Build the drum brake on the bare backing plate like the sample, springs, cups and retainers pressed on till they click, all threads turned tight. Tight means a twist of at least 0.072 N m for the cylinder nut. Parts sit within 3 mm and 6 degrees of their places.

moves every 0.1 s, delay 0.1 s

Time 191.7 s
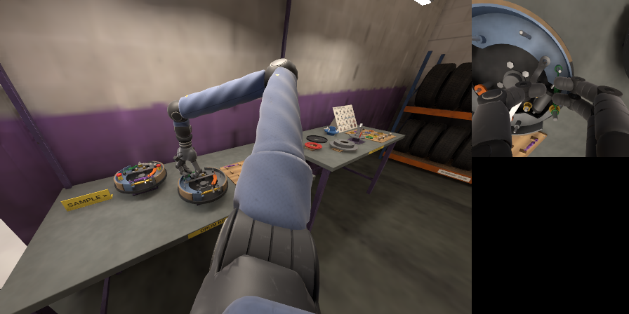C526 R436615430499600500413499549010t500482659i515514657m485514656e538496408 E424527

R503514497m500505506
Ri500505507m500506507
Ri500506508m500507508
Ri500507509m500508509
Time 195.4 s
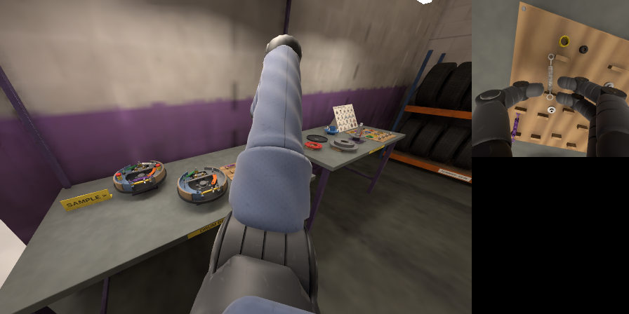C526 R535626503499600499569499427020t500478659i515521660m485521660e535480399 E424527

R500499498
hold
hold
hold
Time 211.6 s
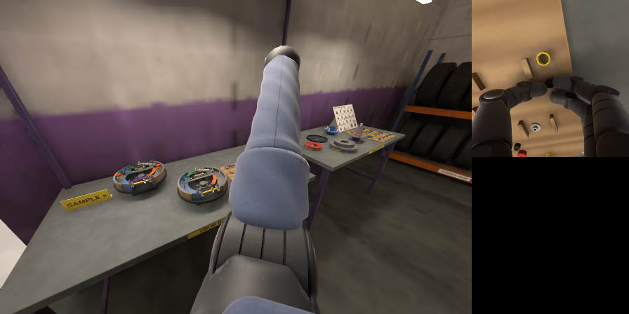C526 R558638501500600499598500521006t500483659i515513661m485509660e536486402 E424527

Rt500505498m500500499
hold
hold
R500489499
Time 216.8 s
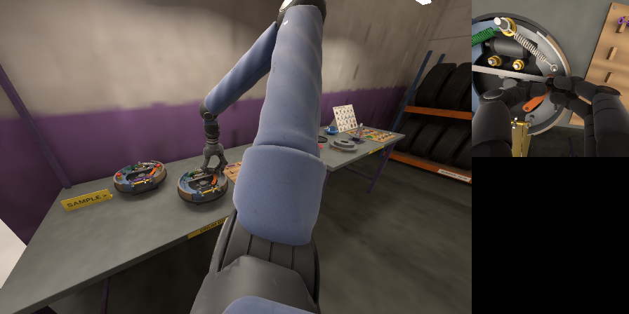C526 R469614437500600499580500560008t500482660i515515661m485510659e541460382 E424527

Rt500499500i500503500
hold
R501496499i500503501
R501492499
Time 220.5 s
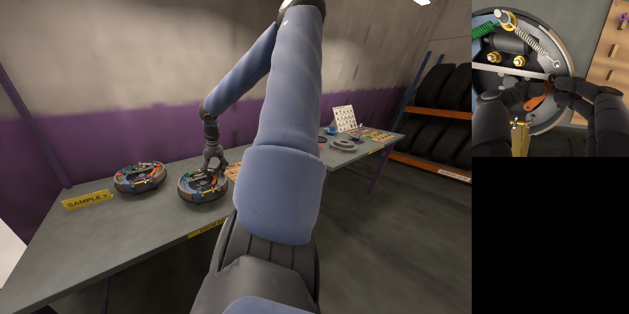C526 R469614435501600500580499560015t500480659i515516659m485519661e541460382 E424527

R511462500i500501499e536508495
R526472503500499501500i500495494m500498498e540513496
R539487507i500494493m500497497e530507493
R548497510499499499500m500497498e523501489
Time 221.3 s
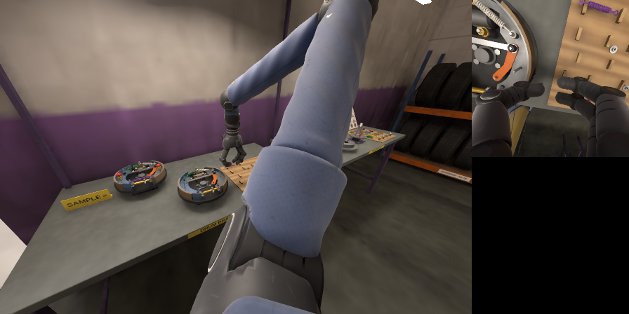C526 R497604440499600499578501562019t500479659i515520660m485520660e565460371 E424527

R560517512501498499500
R559517512501498499500
R559517511500498499500
R556517511500498499500e506506503
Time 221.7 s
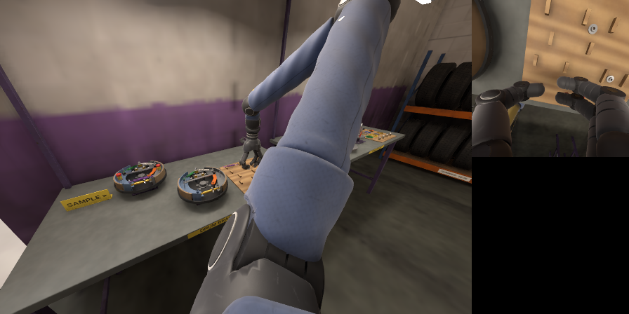C526 R522612446499600499576501565018t500479659i515520660m485520660e572462367 E424527

R553516511e503506505
R546517510501499499500
R535519507
R523519504
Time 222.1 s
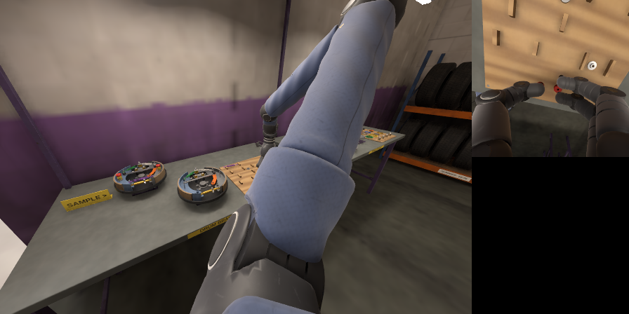C526 R546621452499600498574501567018t500479659i515520660m485520660e576465368 E424527

R511517501
R504512500
R500505499
hold
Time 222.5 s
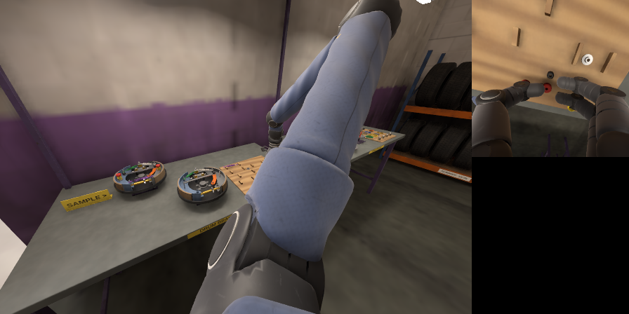C526 R551628453500600499574501567018t500479659i515520660m485520660e577468370 E424527

hold
hold
hold
hold
R498499500
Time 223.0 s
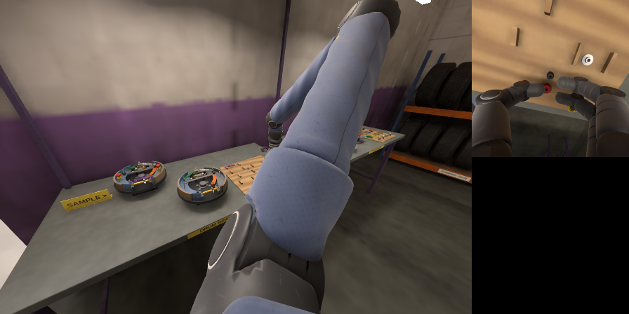C526 R551628453500600499574501567018t500479659i515520660m485520660e577468370 E424527

R497499500
R498499500
hold
hold
R500506499
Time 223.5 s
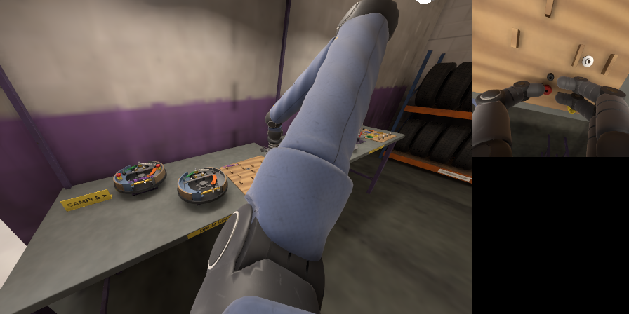C526 R551628453500600499574501567018t500479659i515520660m485520660e576468370 E424527

R500514498
R500517498
R500516499e503516512
R500513499
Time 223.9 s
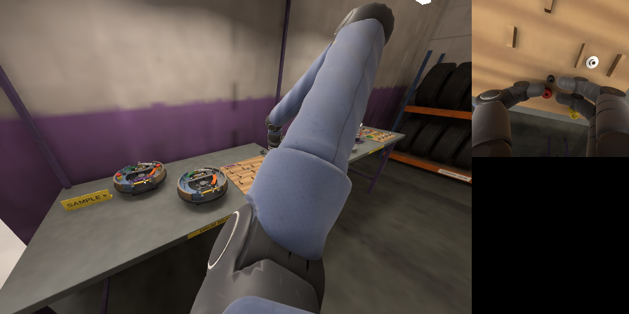C526 R551634453500600499574501567018t500479659i515520660m485520660e577472373 E424527

R500509499
R500504499
R499502499
R499501499
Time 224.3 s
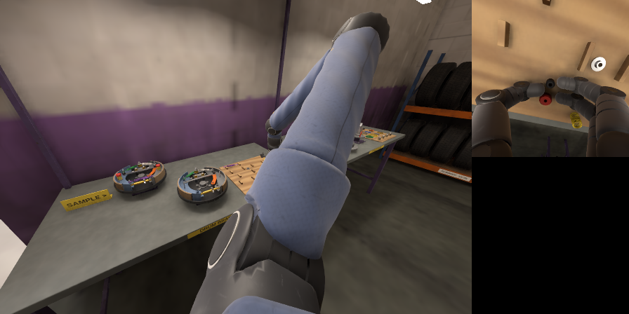C526 R551638453500600499574501567018t500479659i515520660m485520660e577474375 E424527

R500500499
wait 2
R500497499t500504500i500495500m500495500
R500496499
R499496499t500504500i500495500m500495500
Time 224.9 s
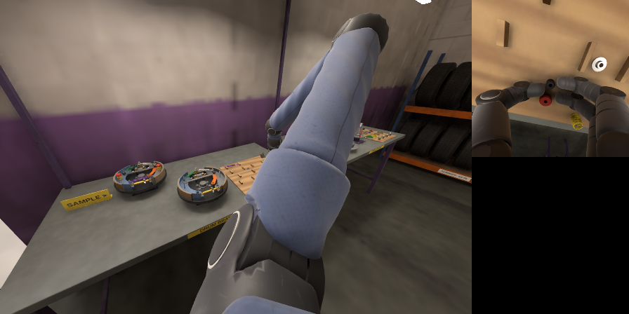C526 R551638453500600499574501567017t500480658i515519660m485519660e577474375 E424527

Rt500504500i500495500m500495500
Ri500495500m500495500
Rt500499500i500501500m500495500
Ri500500499m500495500
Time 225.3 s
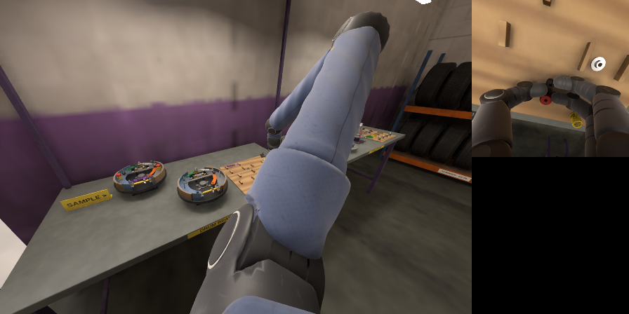C526 R551637453500600499574501567007t500484659i515514661m485512660e577474375 E424527

Rt500501499i500498499m500500499
Rt500504499i500496499m500500499
Rt500504498m500500499
hold
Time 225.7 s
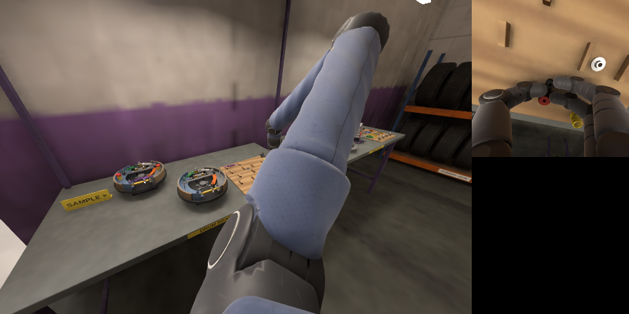C526 R551638453500600499574501567006t500483659i515514660m485509659e577474375 E424527

hold
R500490499i500495498
R499480499
R493471497
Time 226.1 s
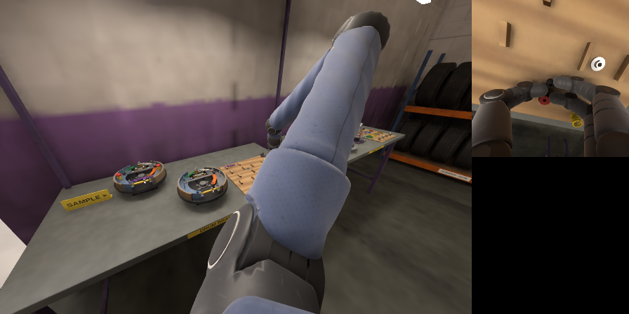C526 R551635453500600499574501567005t500484659i515514661m485509659e577471372 E424527

R484469494
R469472490500501500500e494491496
R455477486e493494500
R447479484500502500500
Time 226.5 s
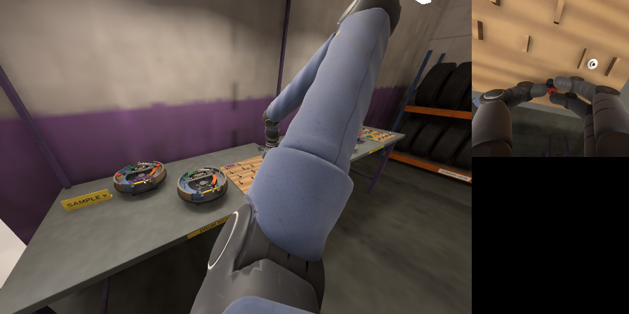C526 R541623450500600500575500566005t500484659i515514661m485509659e575465368 E424527

R445479483499503500500
R444478482499503501500
R445479482500503501500
R445479482500503501500
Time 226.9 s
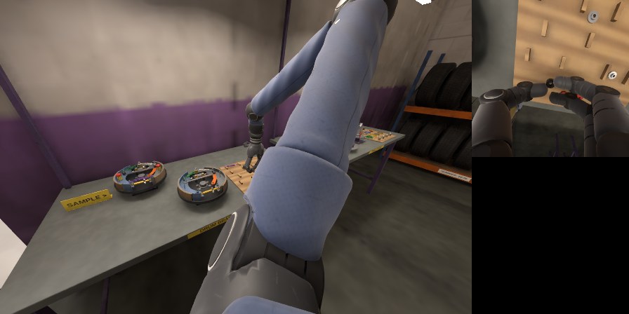C526 R521616444500600499577500564005t500484659i515514661m485509659e571462368 E424527

R444480482499503501500e487501510
R444482482499504501500e485503513
R444486482499504501500e491513520
R443490482500503501500e495523527
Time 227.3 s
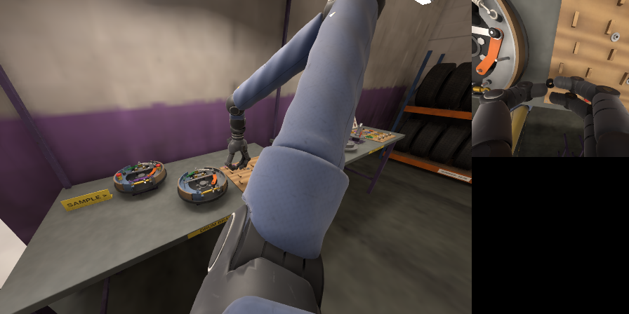C526 R494607435500600499581500559005t500484659i515514661m485509659e564461372 E424527

R442494481500503501500e487522529
R443497481500503500500e475515528
R442498481499503500500e469512527
R442499481499503501500
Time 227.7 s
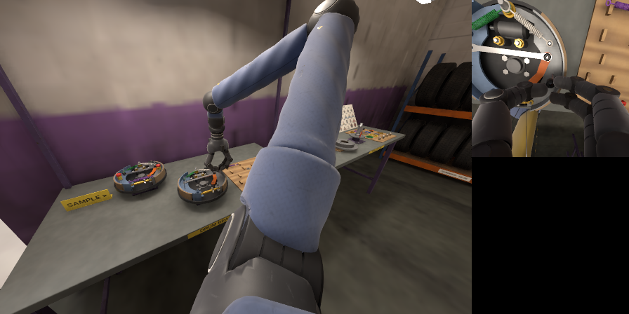C526 R470605427501600500583500555005t500484659i515514661m485509659e554467383 E424527

R443499481500503501500
R446499482500502501500
R450500484500502501500
R460503486
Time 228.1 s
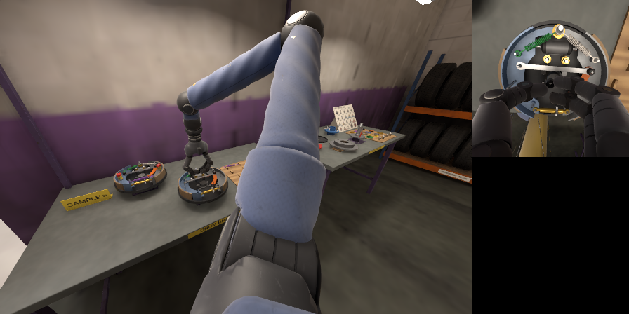C526 R448605421501600499585500552005t500484659i515514661m485509659e543470390 E424527

R470507489500501501500
R482511492t500503500i500494497
R492513496
R498508498
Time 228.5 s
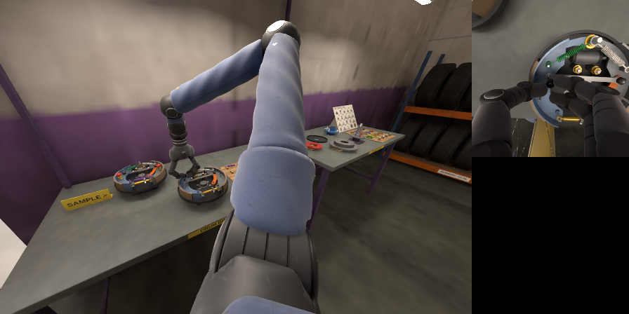C526 R434609416501600499586500551005t500484659i515514661m485509659e531474397 E424527

hold
hold
hold
hold
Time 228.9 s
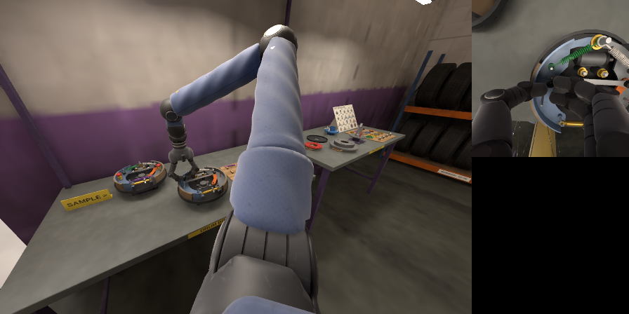C526 R434611416500600499586500551005t500484660i515514661m485509659e531475397 E424527

hold
R502498499
hold
R502498498
hold
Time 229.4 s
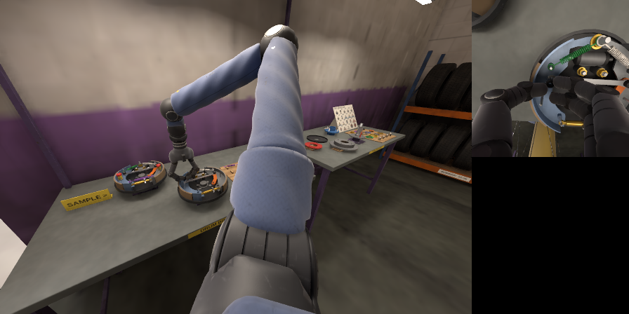C526 R434611416500600499586500551005t500484660i515514661m485509659e532475397 E424527

hold
hold
R501499499
R501500500
R501501500
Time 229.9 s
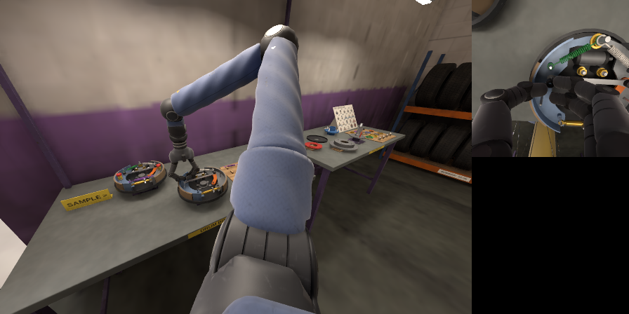C526 R434611416500600499586500551005t500484660i515514661m485509659e532475397 E424527

R501502499
R501502498
R501503498
R501503499
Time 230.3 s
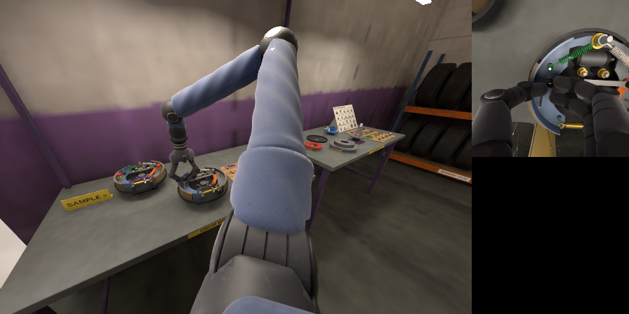C526 R434612416500600499586500551005t500484660i515514661m485509659e531476397 E424527

R501503499
Rt500503497i500495498
hold
R500499499
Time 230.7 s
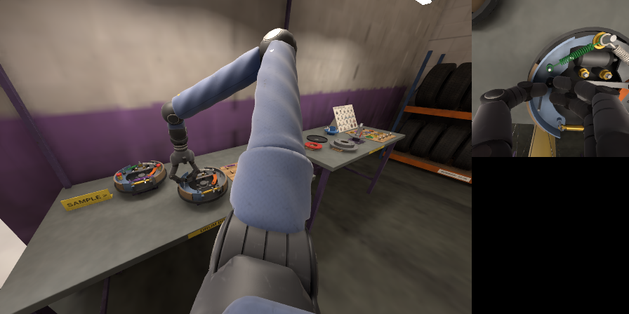C526 R435614416500600499586500551005t500484660i515514661m485509659e531477398 E424527

hold
hold
Rt500502499i500498499
R501498498t500500501i500499500
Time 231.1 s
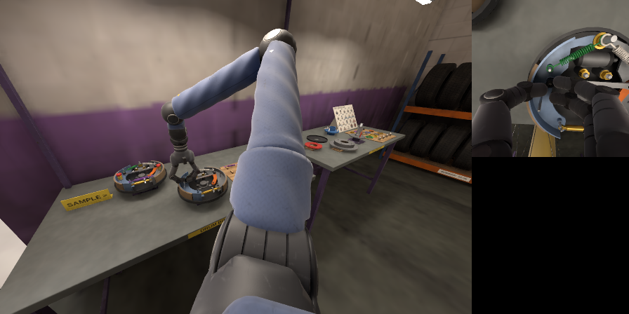C526 R434614416500600499586500551005t500484659i515514661m485509659e531477398 E424527

Rt500498500i500502500m500502500
Rt500497500i500503500m500503500
Ri500504500m500505500
Rt500499499i500502499m500506500
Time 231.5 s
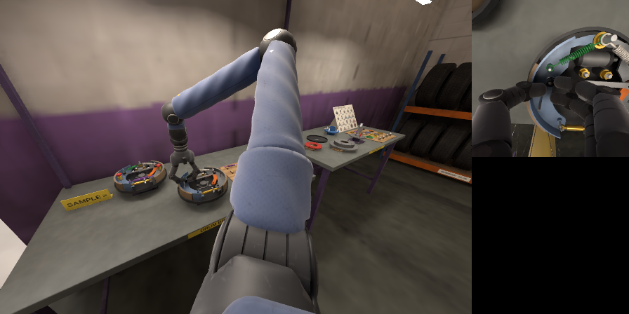C526 R434614416500600499586500551009t500482659i515516661m485511659e531477398 E424527

Rm500504501
Rt500501500m500503501
R501496499t500501500
R501492499
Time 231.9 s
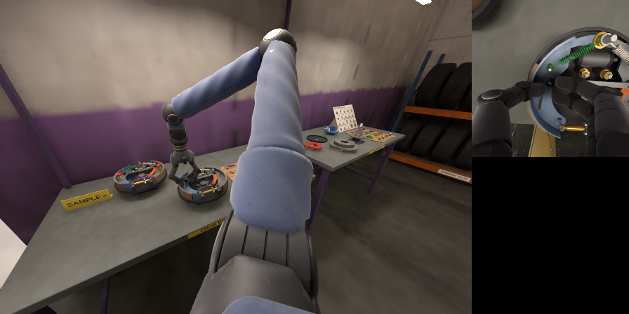C526 R434614416500600499586500551012t500481659i515517660m485516660e531477398 E424527

R501491501
R501494505
R501498506
R501499504
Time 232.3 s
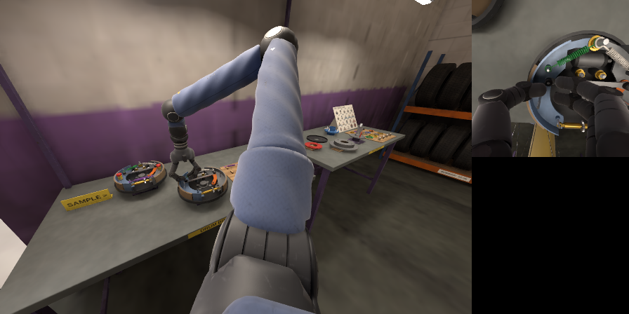C526 R435612418500600499586500550012t500482659i515517660m485516660e532476397 E424527

R501499500
hold
hold
hold
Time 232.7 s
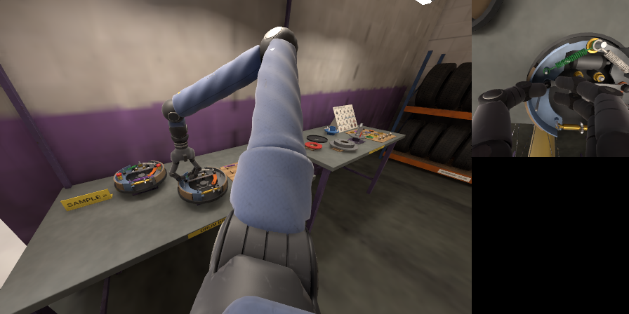C526 R435612419500600499586500551012t500482659i515517660m485516660e532476397 E424527

hold
R501501499
R501504499
R500506499
R500506498
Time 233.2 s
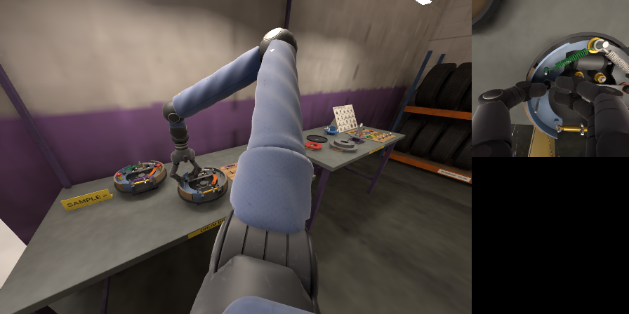C526 R435613419500600499586500551012t500482658i515517660m485516660e531477398 E424527

R501506498
R502508499
R502510500t500497504
R502511500
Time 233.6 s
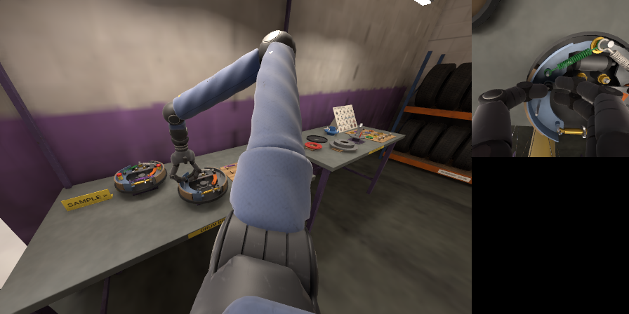C526 R434615419499600499586501551010t500484655i515517660m485516660e531478399 E424527

R503512500t500496506
R503513500t500495507
Rt500494509
Rt500493510
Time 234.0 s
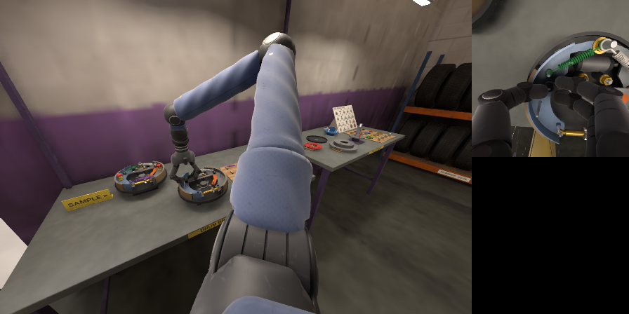C526 R434616419498600499586502551009t500485653i515517660m485516660e531479401 E424527

Rt500493511
Rt500492511
R504510500t500487512i500503500m500504500
R504497500t500485512
R505482501500501498500t500484513i500503500
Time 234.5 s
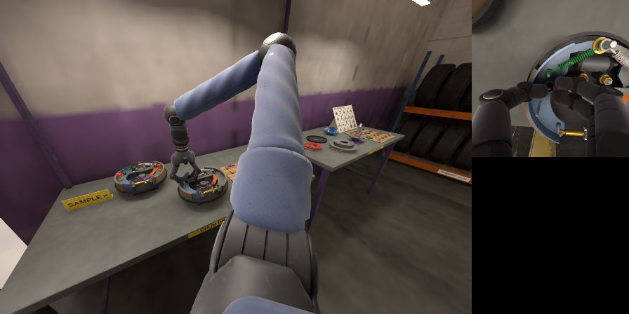C526 R434615419498600499586502551010t500485655i515518660m485517660e531479401 E424527

R510474506500503499500t500485510
R519473512501505499500t500496500
R533481522501510499500t500506494
R545492532500515500500t500508493
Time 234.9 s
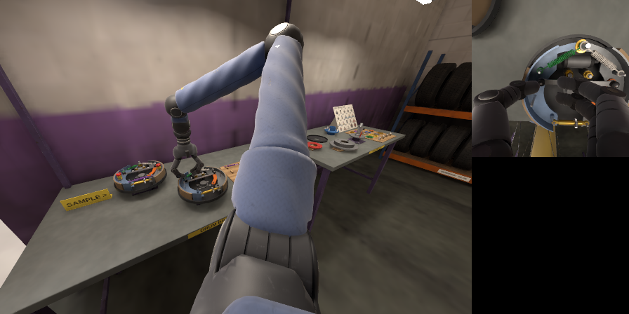C526 R440606423500600499589501546028t500470665i515520660m485520660e539473393 E424527

R551498539500519500500t500506495
R551499539500522499500
R551499539501525499500
R550500538501526499500
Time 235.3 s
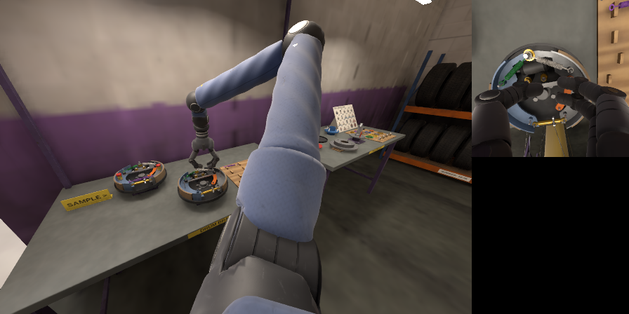C526 R461605440499600498598501517021t500477659i515520660m485520660e552475390 E424527

R552502539501527499500
R551507538501528499500
R550512538501528499500
R549517537501528499500
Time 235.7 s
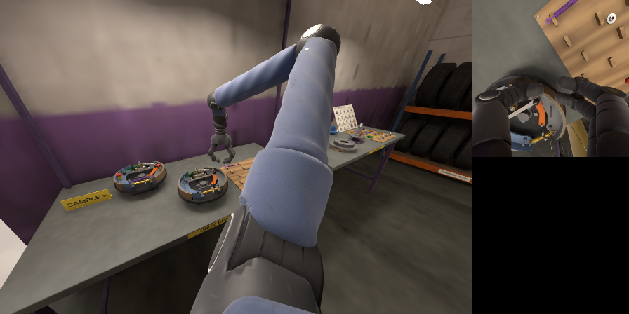C526 R480607455499600498598501482020t500477659i515521660m485520660e559477389 E424527

R549520537501526499500
R548521536501524499500
R546519535501522499500
R543519532501519499500
